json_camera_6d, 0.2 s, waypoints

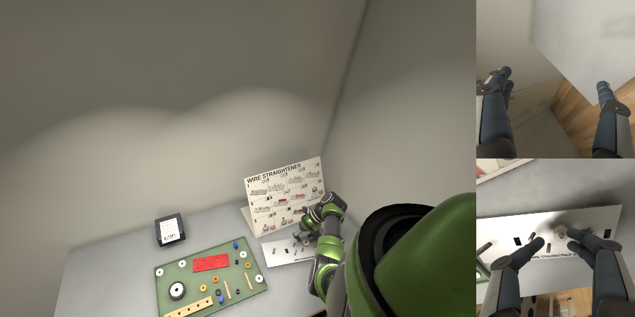R 298 356 993, 0 77 64, 98 -12 14, 34, tips 0 -26 145, 12 25 146, -12 25 146. L -427 511 535, -48 16 86, 44 90 8, 126, tips 0 75 145, 12 -74 147, -12 -74 147. Base. Camera 1771, 0 -77 -63
{"right": {"position": [0.298, 0.356, 0.993], "rotation": [-0.181, -0.629, 0.756, 0.983, -0.116, 0.139], "gripper": 0.034, "thumb": [0.000, -0.026, 0.145], "index": [0.012, 0.025, 0.146], "middle": [-0.012, 0.025, 0.146]}, "left": {"position": [-0.427, 0.511, 0.535], "rotation": [0.761, -0.413, 0.501, 0.437, 0.896, 0.075], "gripper": 0.126, "thumb": [0.000, 0.075, 0.145], "index": [0.012, -0.074, 0.147], "middle": [-0.012, -0.074, 0.147]}, "base": [0.000, 0.000, 0.000]}

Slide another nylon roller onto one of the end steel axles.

{"right": {"position": [0.244, 0.348, 0.973], "rotation": [-0.182, -0.627, 0.758, 0.983, -0.115, 0.140], "gripper": 0.037, "thumb": [0.000, -0.028, 0.145], "index": [0.012, 0.026, 0.146], "middle": [-0.012, 0.027, 0.146]}, "left": {"position": [-0.428, 0.511, 0.535], "rotation": [0.761, -0.414, 0.500, 0.438, 0.896, 0.075], "gripper": 0.126, "thumb": [0.000, 0.075, 0.145], "index": [0.012, -0.074, 0.147], "middle": [-0.012, -0.074, 0.147]}, "base": [0.000, 0.000, 0.000]}
